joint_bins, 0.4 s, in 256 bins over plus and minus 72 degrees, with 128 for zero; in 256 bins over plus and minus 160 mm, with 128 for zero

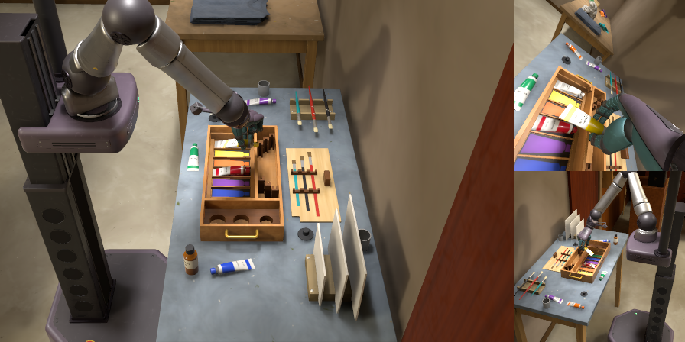R joints 49 47 42 117 29 22 -121, 455 25 144, 11 1 -99, 29 95 4, 22, tips 16 28 125, 24 66 126, 7 65 126, -10 42 56, -22 42 51. Torso joints 821. Base. Camera 446 -1165 1108, 3 74 -67, 100 -2 2

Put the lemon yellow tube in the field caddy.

106 139 126 127 119 119 126 19 128 128 128 128 128 128 128 128 128 128 128 128 128 128 128 128 128 128 128
